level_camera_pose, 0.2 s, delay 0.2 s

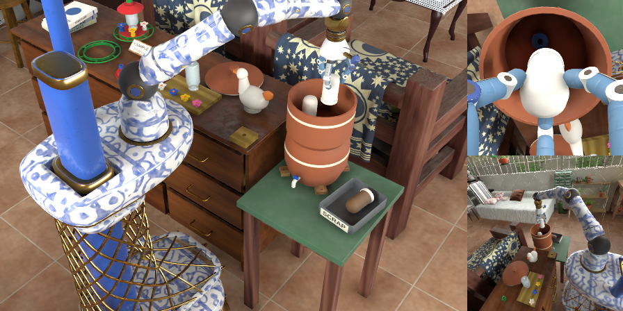R 293 1003 1481, 2 100 -2, -100 2 -7, 44, tips 0 -30 146, 25 14 146, -27 16 146. Base. Camera 1412, -1 66 75, 100 1 0
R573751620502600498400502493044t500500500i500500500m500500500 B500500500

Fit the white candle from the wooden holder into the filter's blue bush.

R577764620504600498400503493029t500517494i483487491m519486491
